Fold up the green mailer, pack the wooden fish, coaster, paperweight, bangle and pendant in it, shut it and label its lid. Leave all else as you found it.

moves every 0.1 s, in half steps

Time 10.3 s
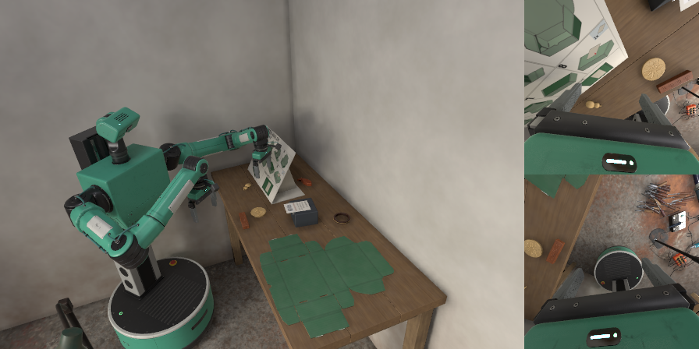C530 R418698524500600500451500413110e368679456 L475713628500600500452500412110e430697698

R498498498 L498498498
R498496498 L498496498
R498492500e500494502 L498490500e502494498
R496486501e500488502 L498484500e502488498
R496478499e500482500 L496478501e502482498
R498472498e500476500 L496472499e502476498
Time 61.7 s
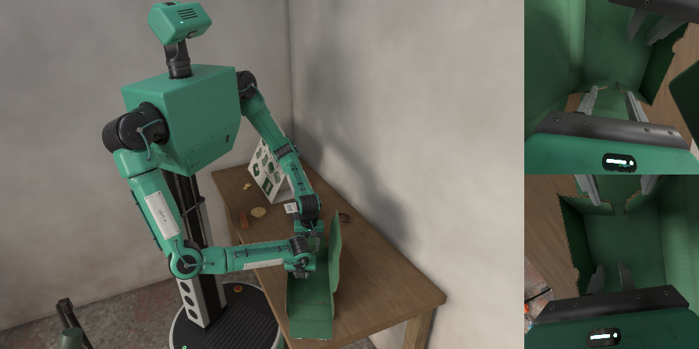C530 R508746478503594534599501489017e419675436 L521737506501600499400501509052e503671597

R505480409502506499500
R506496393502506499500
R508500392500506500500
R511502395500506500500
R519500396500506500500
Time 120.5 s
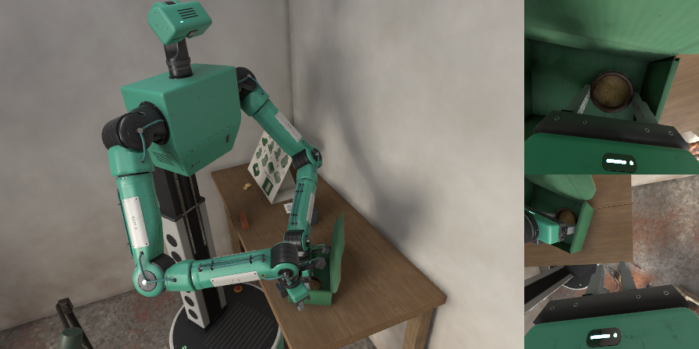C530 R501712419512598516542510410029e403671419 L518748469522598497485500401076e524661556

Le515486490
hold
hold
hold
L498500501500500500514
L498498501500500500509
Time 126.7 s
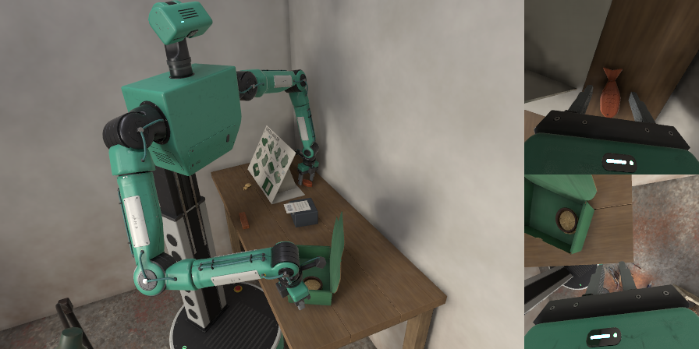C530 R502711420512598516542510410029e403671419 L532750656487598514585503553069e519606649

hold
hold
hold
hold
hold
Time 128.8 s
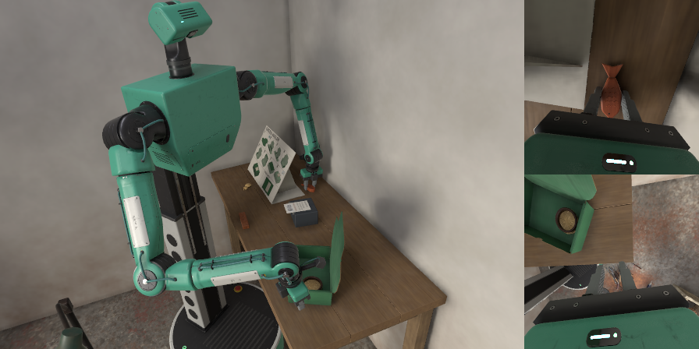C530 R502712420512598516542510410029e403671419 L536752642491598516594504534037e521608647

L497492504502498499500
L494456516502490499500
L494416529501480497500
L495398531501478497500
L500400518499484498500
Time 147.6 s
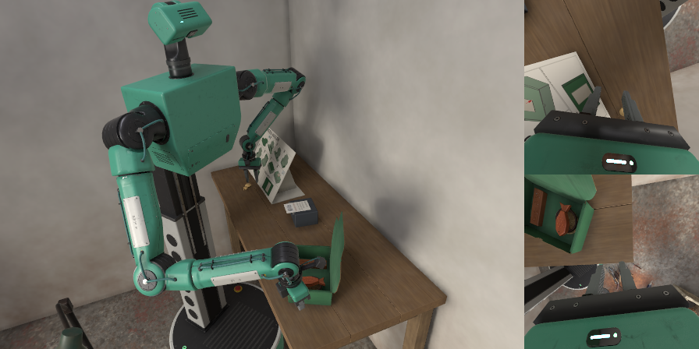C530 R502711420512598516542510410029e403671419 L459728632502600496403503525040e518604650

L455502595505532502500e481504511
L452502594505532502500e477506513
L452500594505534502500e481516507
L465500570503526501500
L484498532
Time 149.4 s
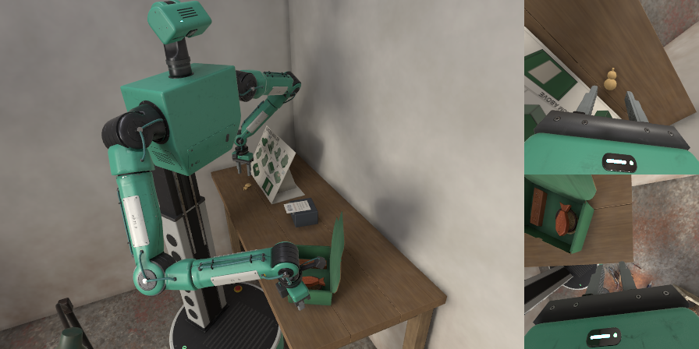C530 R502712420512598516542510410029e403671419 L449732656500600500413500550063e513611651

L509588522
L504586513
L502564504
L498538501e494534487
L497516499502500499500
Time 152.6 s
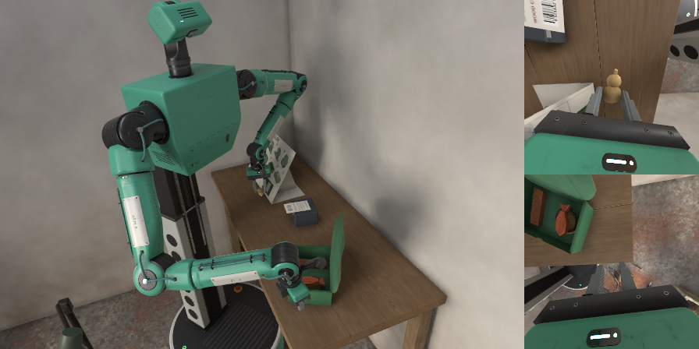C530 R502712420512598516542510410029e403671419 L472725598500600500401500484035e520607648

L532498400500468500500
L532498400500468500500
L534498399500468500500
L534498399499468498500
L533498402499468498500e522554449
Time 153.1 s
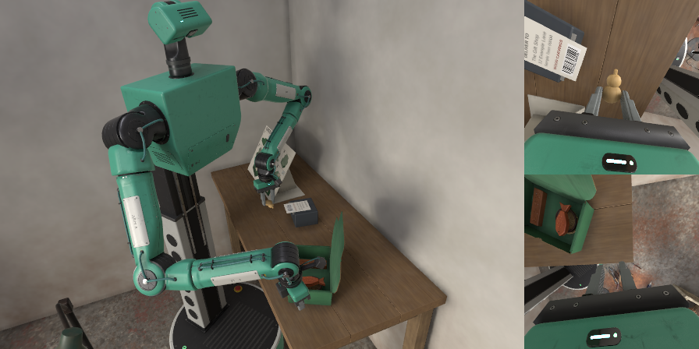C530 R502712420512598516542510410029e403671419 L482724570500600500411500454035e524621639

L532498400500468500500
L534498399500470500500
L532498400500468500500
L533498402500468500500
L533498402499468498500
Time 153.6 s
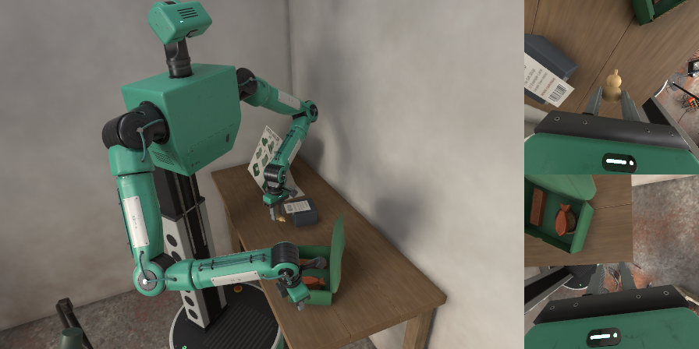C530 R502712420512598516542510410029e403671419 L492724542500600500429500429035e529636622

L534500399501468497500e515548426
L534500399500468500500e516544422
L534498399500468500500e510540424
L533496402500468500500
L533498402499468498500
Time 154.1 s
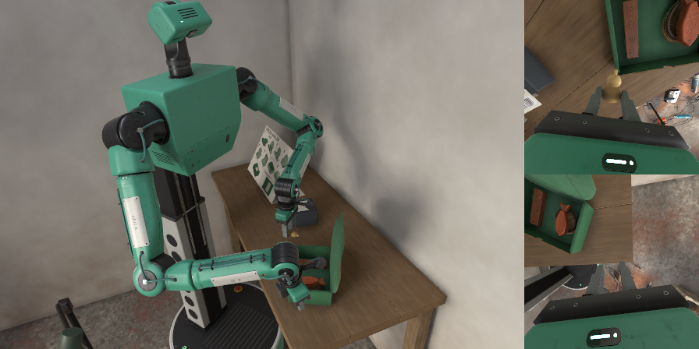C530 R502712420512598516542510410029e403671419 L502724514500600500455500411035e532648602

L533498402499468498500
L533498402500470500500
L534502399499470498500e498524412
L528524415499472498500e492522424
L520558444499480498500e480526445
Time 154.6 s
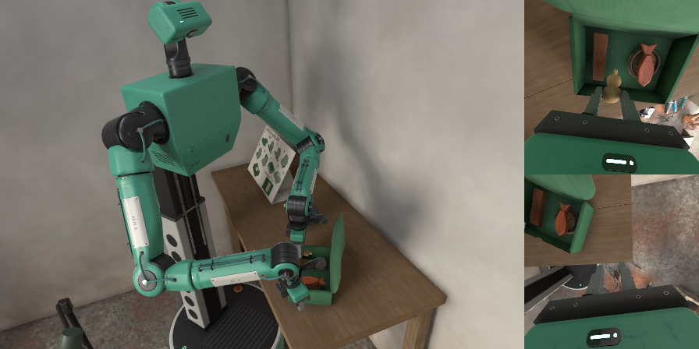C530 R502712419512598516542510410029e403671419 L511728489500600501482501402035e530656579

L510586471497490499500e475528466
L501600493
L497590504
L497562504
L499534503
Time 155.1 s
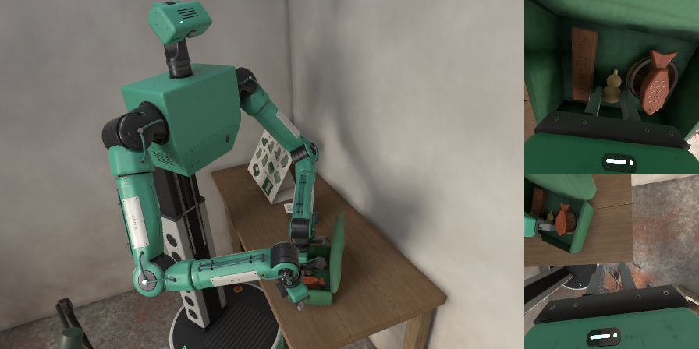C530 R501712420512598516542510410029e403671419 L511749486500600500485500401035e523663573

L499514503
hold
hold
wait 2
L500498504
hold
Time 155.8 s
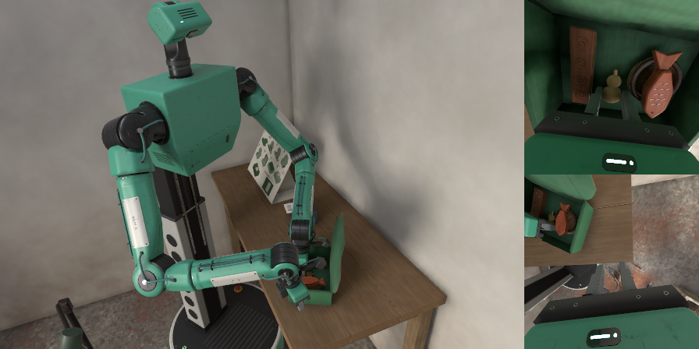C530 R501712419512598516542510410029e403671419 L512751486500600500484500401035e522664573

hold
hold
R527486518501478502522 L501498502500500500514
R556472533501456502500 L501490502500500500509
R567466537501450502500 L501454502
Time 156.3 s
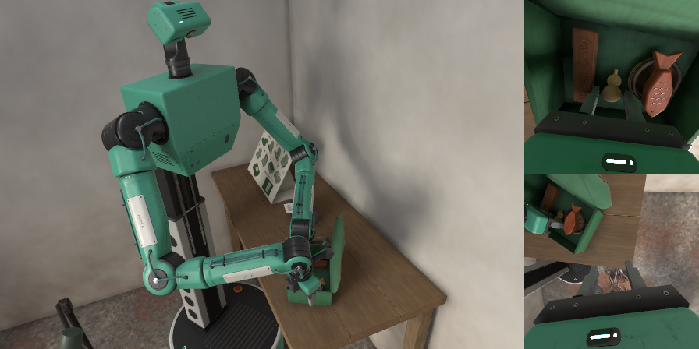C530 R509708424507598519560511421051e411669418 L512749487500600500484500401044e523663574

R565468538502450504500 L499412503e529474510
R563468539502450504500 L500394504e536468514
R561468539501450502500 L502396513500506500500e534468519
R562468537501450502500 L508414540496518497500e536462547
R562466537502450504500 L519432566490532494500
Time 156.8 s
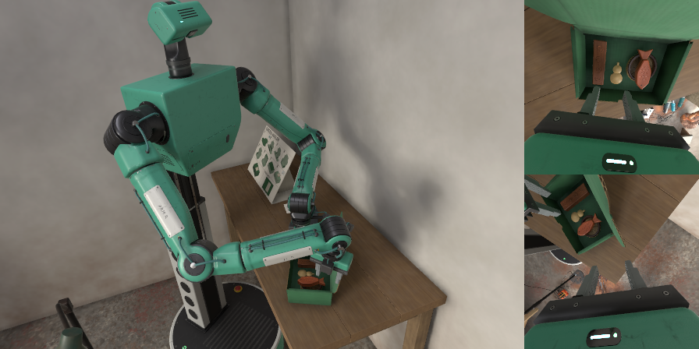C530 R528700434493597522590515459051e437658418 L514723492502600497475497403044e532655581

R562468537502450504500 L525450585488540493500
R559470534501454502500 L527460593488544493500
R535480521500472500500 L526464596487546491500
L525462593485546492500
R495498498 L525462584486546494500
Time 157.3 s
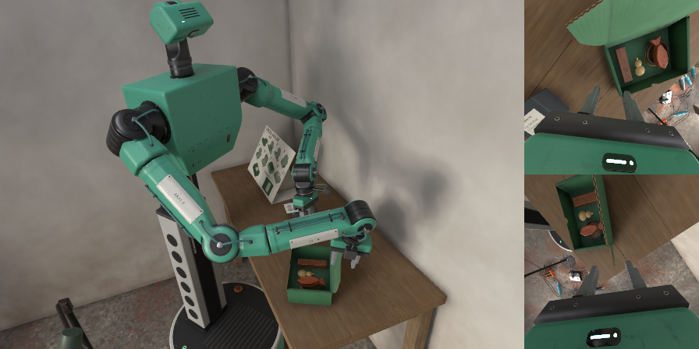C530 R538695440486597520597518485051e453648422 L522712518505598481436489424044e537635612

L530462572488548494500e505404584
R496498497500500500500 L540464547492552497500
L550466520496554500500
L554468496498554501500
L554470478501556502500
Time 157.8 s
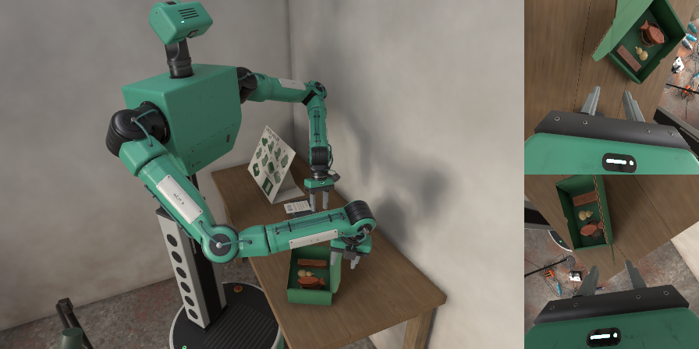C530 R538695439486597519597518485051e453648422 L535703525495597476407486466044e539615626

R497498499 L555470467502556504500
L559470461504554505500
L558472459504554505500
L553474463504552503500
L532482478503532501500
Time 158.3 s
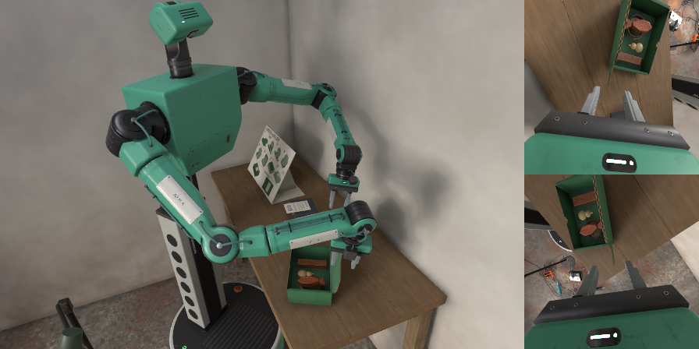C530 R538695439486597520597518485051e453648422 L551696515481597485402483513044e547615613

L507492492
hold
hold
hold
hold
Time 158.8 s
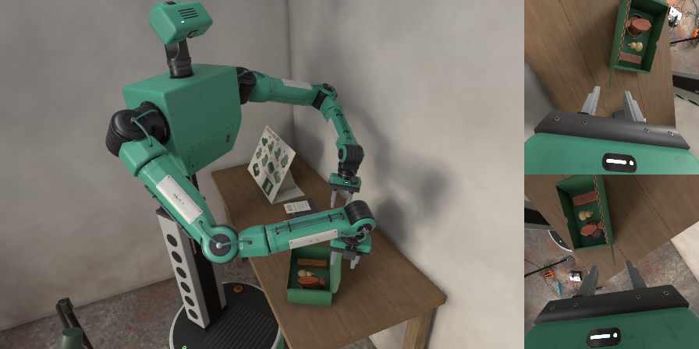C530 R538695439486597519597518485051e453648422 L551695515480597486403483515044e548615611

L497500499
L496500497
hold
hold
hold
R494524505 L489536492500502500506
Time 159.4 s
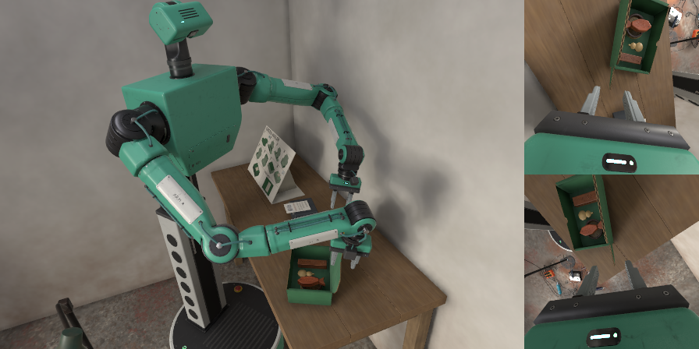C530 R538695439486597520597518485051e453648422 L551696515480597486403483515044e548615611

R492550511 L481576485
R490560511 L479590484e498542463
R489554510 L480582485e497536466
R492532506 L485550492
R495508503
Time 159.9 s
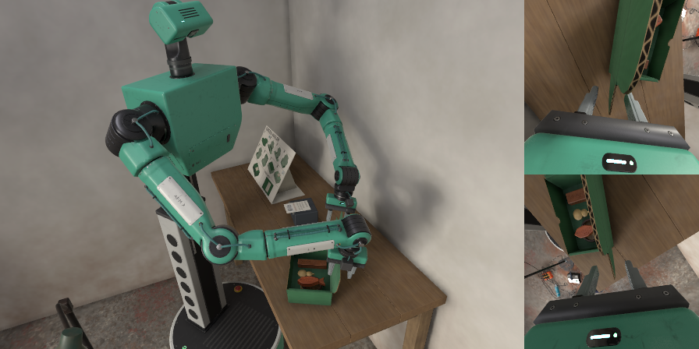C530 R536709442485597520597518485051e451652425 L547716511480597486403482515050e547624603

hold
L498498501
hold
L497498499
hold
L496496500
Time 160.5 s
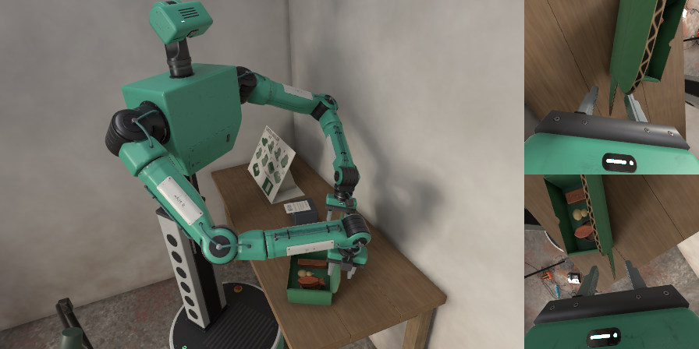C530 R536709442486597520597518485051e451652425 L547716511480597486403482515050e547624603

hold
hold
hold
R497498499500500500460 L497498499500500500460
R497496499500500500460 L497498499500500500460
R497496499500500500460 L497498499500500500460
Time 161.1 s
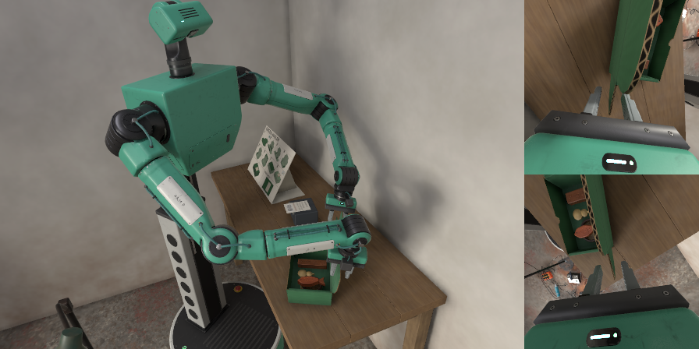C530 R536708442485597519597518485026e451652425 L547716511480597486403482515027e547624603

R496498500500500500475 L497498499500500500473
hold
hold
R487498502499514494500 L488496499501486493500
R471496505494538483500 L474494501503460483500
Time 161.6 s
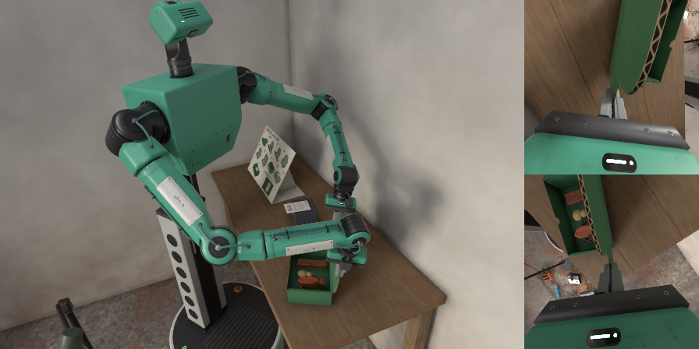C530 R536708442488597519597516480002e449653424 L547716511483597485402484511002e547624604

R460496508491556478500 L461494501502444477500
R454498511493562477500 L456496501499440476500
R457502512498562477500e409558519 L459500498496440478500
R460506513499562476500 L464504495494440478500
R462506514501562475500 L465506492491440478500
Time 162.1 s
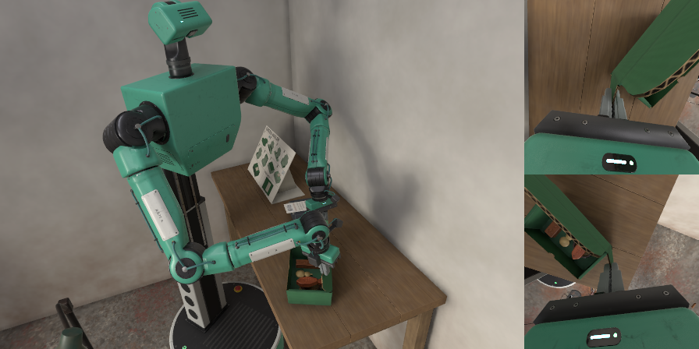C530 R525708445519598511572494431002e424669426 L537716511515597483410506457002e541632607

R463508516506560475500 L464506491488438479500
R466510516508560476500 L466508490486440480500
R470510517511560477500 L469510486485442483500e464560475
R475510517514560478500 L475510485481442485500e463556473
R480510518516558479500 L479510484480442485500e457558474
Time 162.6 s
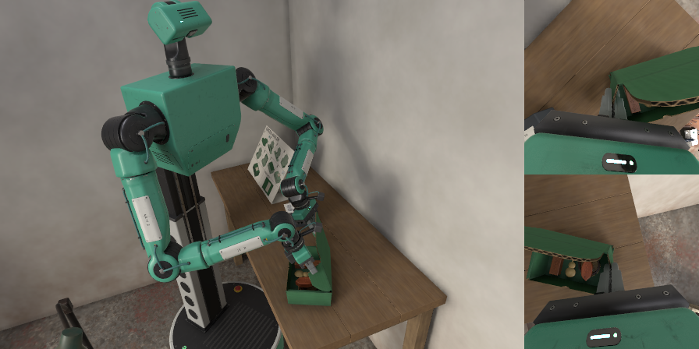C530 R517711450543590499521489403002e402680442 L529718509542590487451511414002e531648602

R482512518516558479500 L479510484478442486500e452558474
R483512519518556478500 L481510483476444487500e452554474
R481514516515544475500 L482512486476458483500e455544480
R480518510507522472500 L481516493484480476500e464532486
R478522504500508469500 L481520498491494473500
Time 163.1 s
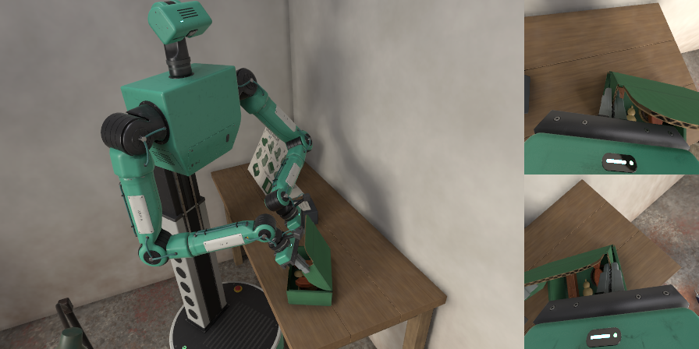C530 R512715455561579489478503403002e387683462 L524722505562578493492497400002e519662596

R477524502496502469500 L482522500492500470500
R481518502496500478500 L485516501494502478500
R489508501499500489500 L491508500
R500502500 L496504500497502499500
hold
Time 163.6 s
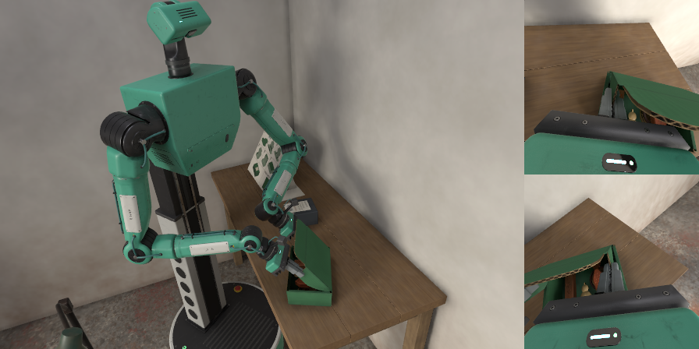C530 R508719455573567487478505403002e376682464 L522725505574567491492495400002e514666594

hold
L498498501500500500500
hold
hold
hold
hold
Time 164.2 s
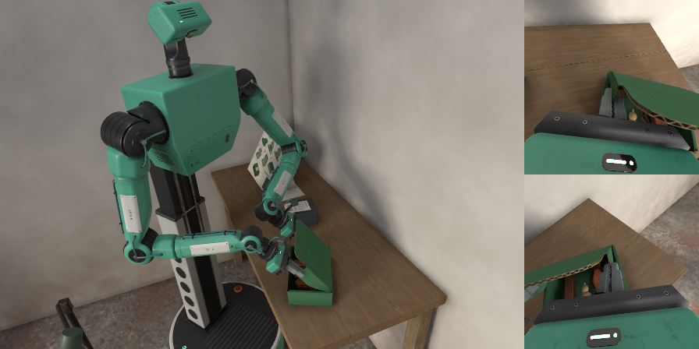C530 R509719455573567487478506403002e376682464 L522725505574566492493496400002e514666594

L498498501497500499515
L498498501497500499513
hold
hold
L495500498500502496500
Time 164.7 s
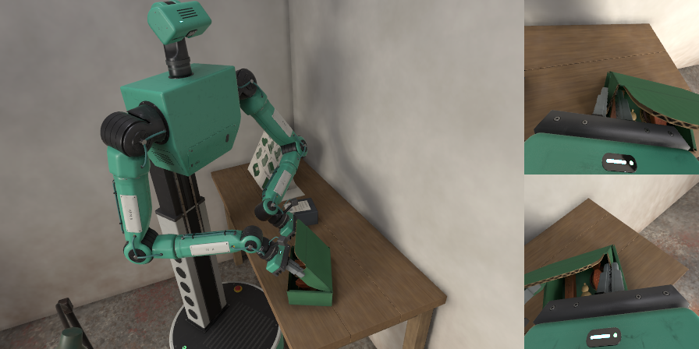C530 R509719455573567487478506403002e376682464 L522725505575566491492495400015e514666594

L488502493502502481500
R497500499498496501500 L488502493504504467500
R497500493494490501500 L492500497503508461500
R498500487490486503500 L496498502502510459500
R499498485490484503500 L497498504503510461500e495506480
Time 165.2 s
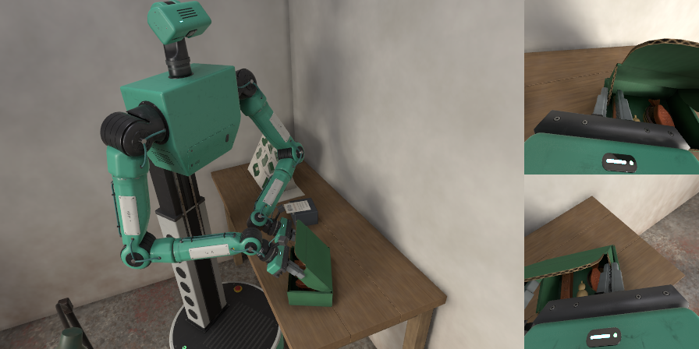C530 R509719453574567490486500401002e376682458 L520725505591539487485502401015e509670589

R498500486492486502500 L499498503502510462500e489508486
L500498500498508463500e469516500
L496498502498504472500e462518505
L497498504498502486500
hold
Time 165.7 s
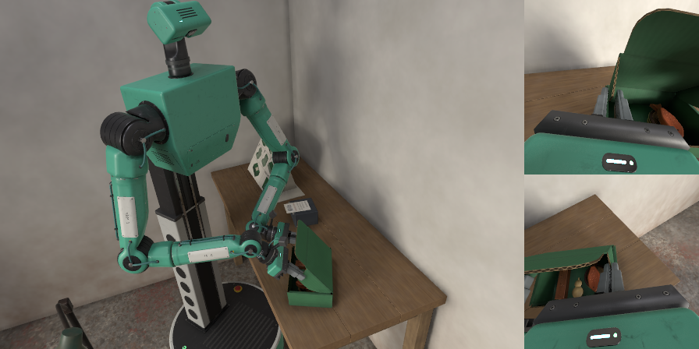C530 R509719452574567491491497400002e376681453 L520725505597516482481505402015e503673588

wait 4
L500500500
hold
hold
hold
R497500499502500499540 L498498501500500500485
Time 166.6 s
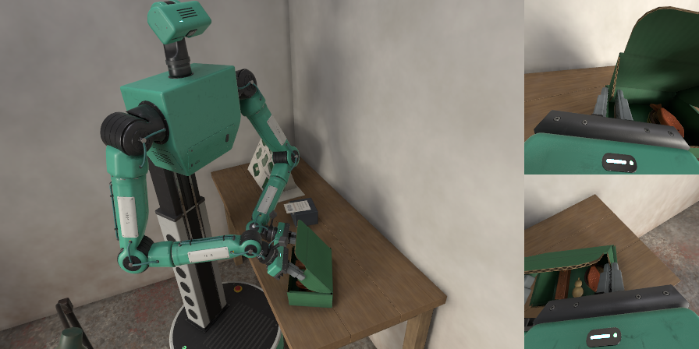C530 R509719452574567491491497400002e375681453 L520725505597516482481505402015e504673588

R497500499502500499540
R500498500500500500540
R501496502500500500528
hold
hold
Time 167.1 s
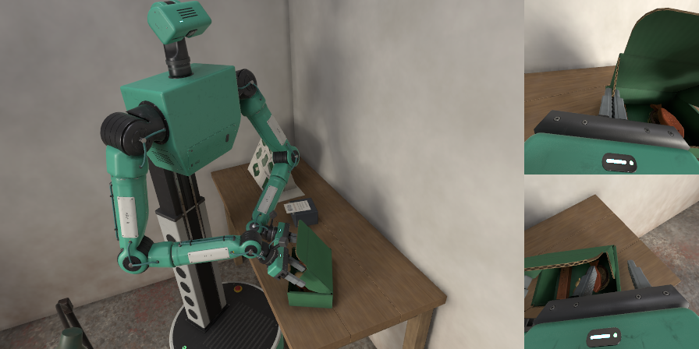C530 R509719452574567492491498400060e375681452 L521725505597516482481505402002e504673588

R484486499500502500500
R454460496500506500500
R440450473500506500500
R458468436
R488476424493492503500
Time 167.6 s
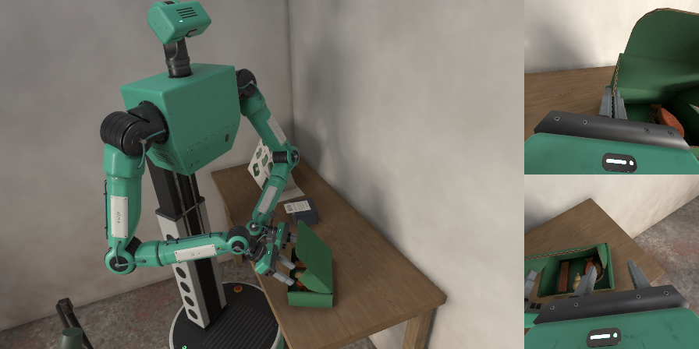C530 R499711445574567489488498401060e366678448 L520725505597516482481505402002e504673588

R512462450483474510500
R525446483474460515500
R528442502470454517500
R528442513468452517500
R527442516468452517500
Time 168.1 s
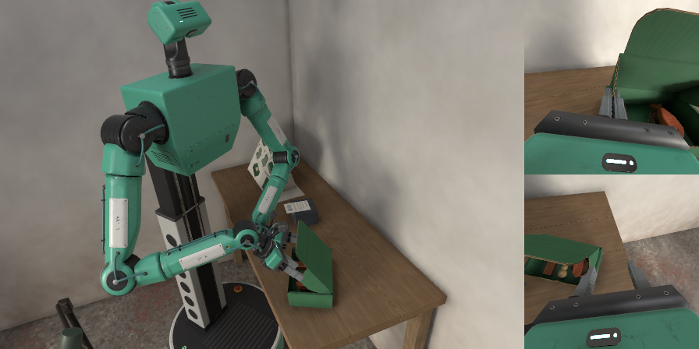C530 R505698439566575498525475406060e380672421 L520725505597516482481505402002e504673588

R526448523469454519500
R524458537469454519500
R523470553469452519500
R519484571468452517500
R516492583470454517500
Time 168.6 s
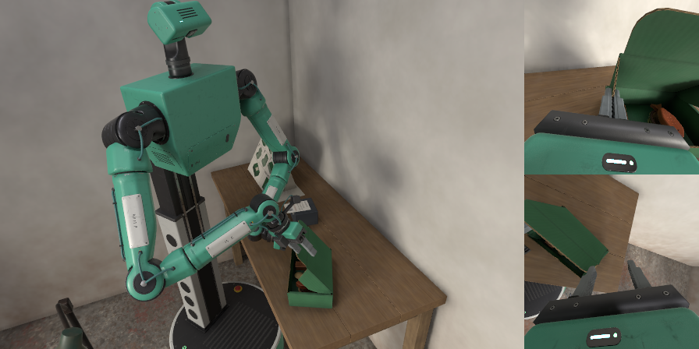C530 R512689451552586500568459438060e404665410 L520725505597516482481505402002e504673588

R515496586471454518500
R516498588469454519500
R516496588468454517500
R510512571476462516500
R499546536490482516500
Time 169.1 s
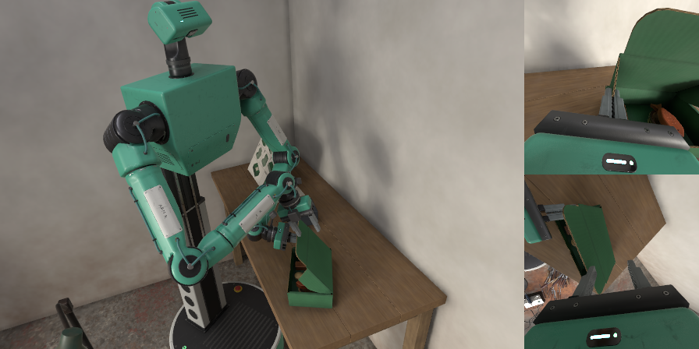C530 R516688472539592495590461481060e429661417 L520725505597516482481505402002e504673588

R487564511501496515500
R479562503504500518500
R479556501506500522500
R485554501504500522500
R492552502503500521500
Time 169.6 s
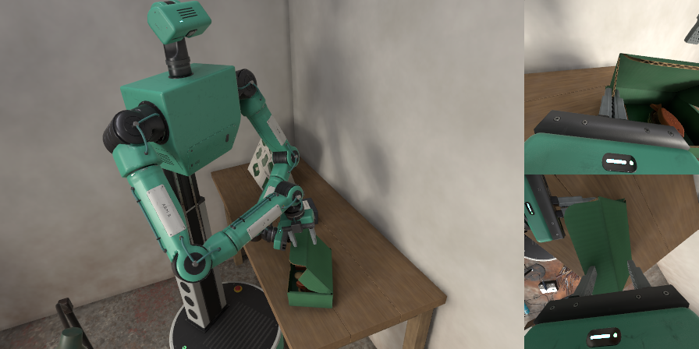C530 R513704475521598497597479486059e430663421 L520725505597515482481505402002e503673588

R498548501503502521500
R506542499503502521500
R516534497502500519500
R518522496502500513500
R510510497
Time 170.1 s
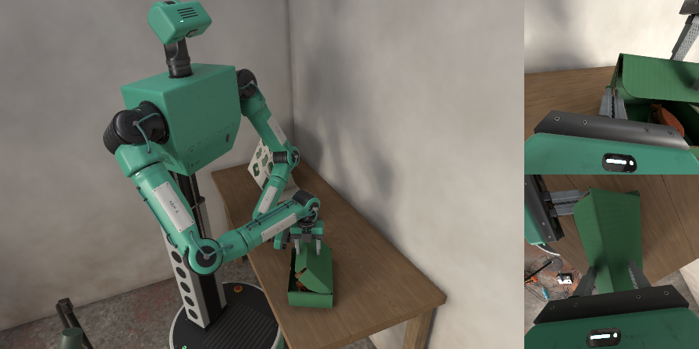C530 R515715474500600499599500485060e437662426 L521725505597516482481505402002e504673588

R504502498502502499500
hold
hold
R499500498499500498471
hold
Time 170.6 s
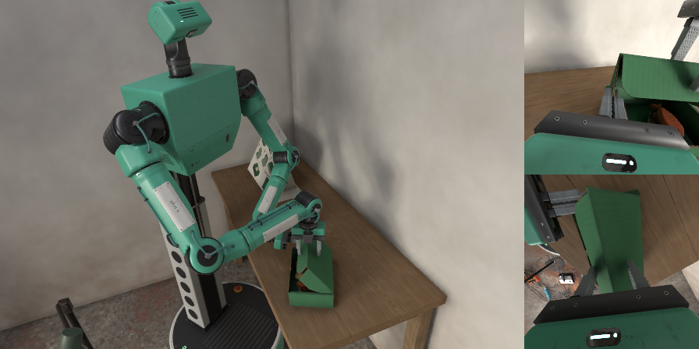C530 R516715474499600500599501485057e438662426 L521725505597516482481505402002e504673588

hold
hold
hold
hold
L498498501502500499514
L498498501502500499511
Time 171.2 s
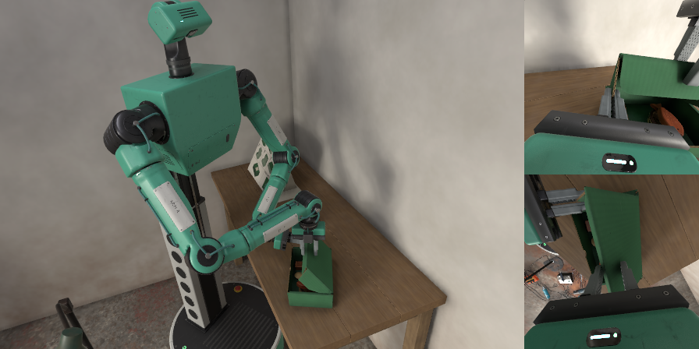C530 R516715474500600500599500485034e438662426 L520725505597516482481505402014e504673588

hold
hold
L481496502500502500500e483506510
L447488510499504503500e458512529
L436478520499504512500e450508548
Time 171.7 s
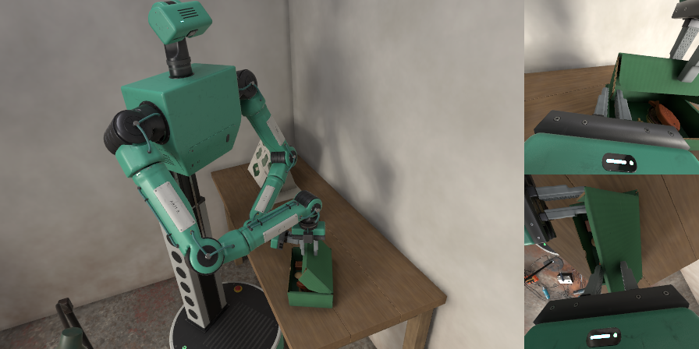C530 R516715474500600500599500485033e437662426 L515724506597517481480505402013e499674591

L463470533501500526500e473492564
R494506501498502492500 L490468545502494537500e503478567
R486518502497502479500 L502470546501492539500e520470559
R479528501495500467500 L502470546501492539500
R477534502494500461500 L501468544502492541500
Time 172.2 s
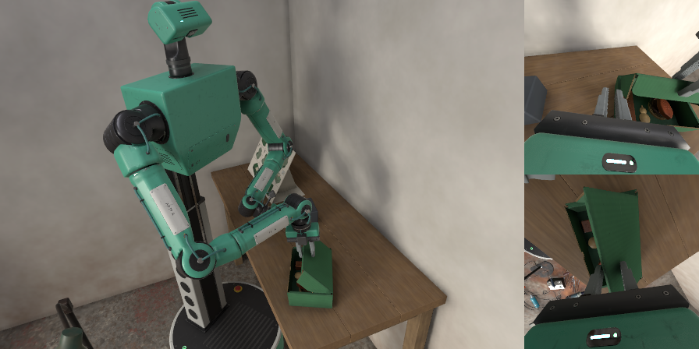C530 R514718474515599497598485485033e430665423 L511716518586548485483500401013e499668608

R475536503494500461500 L499474534502494532500
R479536501494500461500 L499486516501498515500
R483536502494502461500
R485536501495502462500
R487528502497500470500
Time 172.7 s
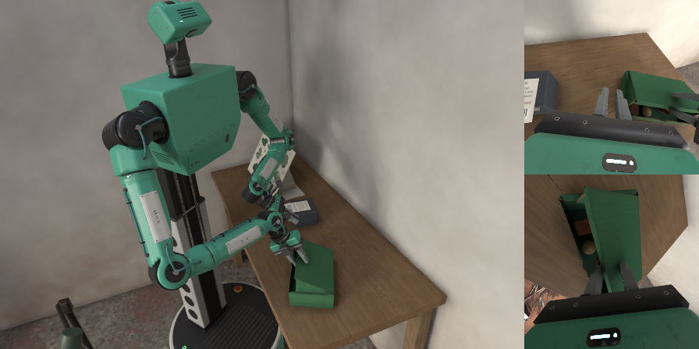C530 R509728475550586492585449487033e411671422 L511713522578561488486498401013e501664614

hold
R497504499500500496500 L498500501
hold
hold
R499500498503500521507 L488498530521516492511
